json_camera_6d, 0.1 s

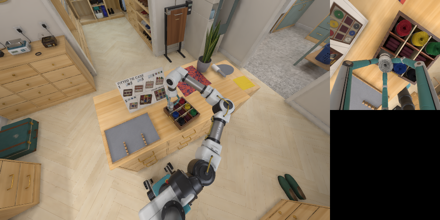R 50 -45 961, 0 52 85, 60 68 -42, 46, tips 0 -29 198, 26 15 199, -26 15 199. Camera 923, 0 -52 -85
{"arm": {"position": [0.050, -0.045, 0.961], "rotation": [0.801, -0.513, 0.309, 0.599, 0.684, -0.417], "gripper": 0.046, "thumb": [0.000, -0.029, 0.198], "index": [0.026, 0.015, 0.199], "middle": [-0.026, 0.015, 0.199]}}

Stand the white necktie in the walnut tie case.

{"arm": {"position": [0.049, -0.043, 0.966], "rotation": [0.801, -0.514, 0.308, 0.599, 0.684, -0.417], "gripper": 0.031, "thumb": [0.000, -0.024, 0.197], "index": [0.016, 0.011, 0.197], "middle": [-0.015, 0.009, 0.196]}}
